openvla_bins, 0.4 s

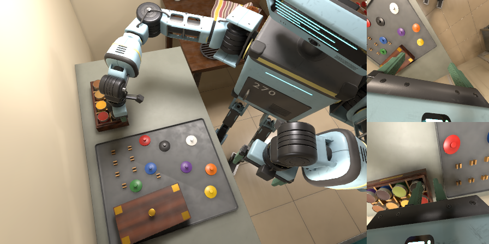R -258 -27 926, -8 45 89, 28 87 -41, 28. L 204 137 611, -8 45 89, 86 49 -17, 110. Base. Camera 946, 8 -45 -89

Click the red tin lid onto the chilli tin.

182 174 125 128 128 128 65 128 128 128 128 128 128 255 128 128 128
